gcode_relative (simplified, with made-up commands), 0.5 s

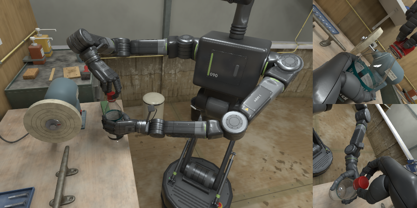R 439 -345 1127, 0 1 -100, -5 100 1, 26, tips 15 25 124, 24 66 125, 5 65 125, -10 43 56, -22 42 51. L 434 -370 1003, -21 -98 0, -98 21 -2, 50, tips 15 -9 124, 21 -76 125, 4 -73 125, -12 -74 122, -27 -89 108. Camera 917 142 1535, -72 -41 -56, -52 85 4

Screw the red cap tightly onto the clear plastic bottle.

T1 G91 G1 X0.6 Y-0.4 Z6.7 A0.0 B0.0 C0.0 S11.2
T2 G91 G1 X0.4 Y-0.5 Z2.2 A0.0 B0.0 C0.0 S35.1
T2 M100 (thumb) -1.0 1.3 -0.2
